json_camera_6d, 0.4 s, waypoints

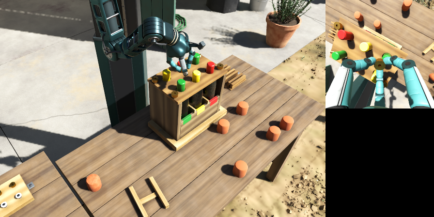R 83 -152 1083, 26 62 74, -75 61 -25, 20, tips 0 -19 150, 16 9 150, -16 9 150. Base. Camera 1037, 0 -70 -72
{"arm": {"position": [0.083, -0.152, 1.083], "rotation": [0.606, 0.488, -0.628, -0.751, 0.610, -0.251], "gripper": 0.020, "thumb": [0.000, -0.019, 0.150], "index": [0.016, 0.009, 0.150], "middle": [-0.016, 0.009, 0.150]}, "base": [0.000, 0.000, 0.000]}

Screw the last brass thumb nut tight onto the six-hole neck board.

{"arm": {"position": [0.155, -0.230, 1.151], "rotation": [0.893, 0.251, -0.373, -0.423, 0.752, -0.506], "gripper": 0.005, "thumb": [0.000, -0.001, 0.140], "index": [-0.010, -0.003, 0.133], "middle": [0.011, -0.002, 0.133]}, "base": [0.000, 0.000, 0.000]}
